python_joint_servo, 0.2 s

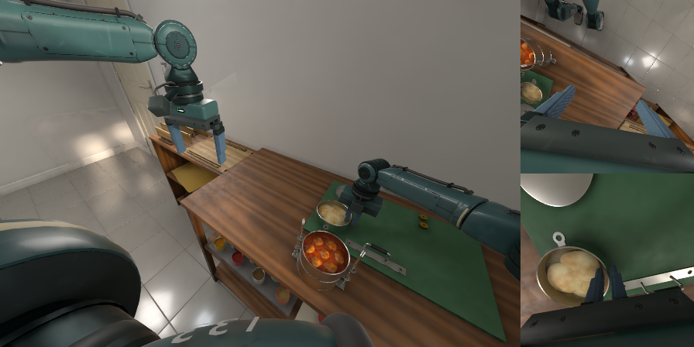R joints 80 14 -95 54 86 -79 -124, 583 -106 56, -1 -1 -100, -25 -97 1, 13. L joints -21 127 34 110 124 -85 36, 388 309 334, 0 0 -100, 0 100 0, 110. Torso joints 426. Base. Head 23 37. Camera 109 34 547, 73 31 -61, 39 -92 0
right.servo_j([1.398, 0.240, -1.665, 0.947, 1.508, -1.374, -2.162])
right.gripper.move(0.013)
left.servo_j([-0.370, 2.208, 0.590, 1.921, 2.168, -1.489, 0.630])
left.gripper.move(0.110)
torso.move(0.426)
base.move(0.000, 0.000, 0.000)
head.move(0.400, 0.652)

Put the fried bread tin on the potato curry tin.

right.gripper.move(0.000)
